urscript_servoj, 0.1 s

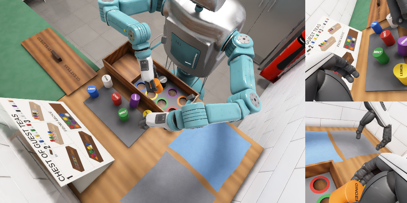R joints 114 18 -77 98 88 -69 53, 497 71 192, -25 23 -94, 81 59 -7, 40, tips 15 19 124, 21 73 125, 4 74 125. L joints 105 37 -61 70 94 -83 -22, 644 205 193, 0 0 -100, -57 82 0, 65, tips 15 -7 124, 21 -87 125, 4 -87 125. Torso joints 172. Base. Camera 818 319 844, -34 -27 -90, -67 74 3
servoj([1.9904, 0.3189, -1.3405, 1.7027, 1.5427, -1.2043, 0.9335]) # right
rq_move(149) # right
set_thumb([0.015, 0.019, 0.124]) # right
set_index([0.021, 0.073, 0.125]) # right
set_middle([0.004, 0.074, 0.125]) # right
servoj([1.8384, 0.6474, -1.0649, 1.2245, 1.6453, -1.4524, -0.3802]) # left
rq_move(81) # left
set_thumb([0.015, -0.007, 0.124]) # left
set_index([0.021, -0.087, 0.125]) # left
set_middle([0.004, -0.087, 0.125]) # left
set_torso([0.172])
set_base([0.000, 0.000, 0.0000])

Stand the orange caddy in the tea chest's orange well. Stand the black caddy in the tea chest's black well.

servoj([2.0592, 0.2062, -1.3986, 1.7628, 1.4298, -1.2560, 1.1227]) # right
rq_move(188) # right
set_thumb([0.016, 0.035, 0.121]) # right
set_index([0.021, 0.062, 0.123]) # right
set_middle([0.004, 0.069, 0.124]) # right
servoj([1.8378, 0.6481, -1.0646, 1.2253, 1.6454, -1.4518, -0.3803]) # left
rq_move(82) # left
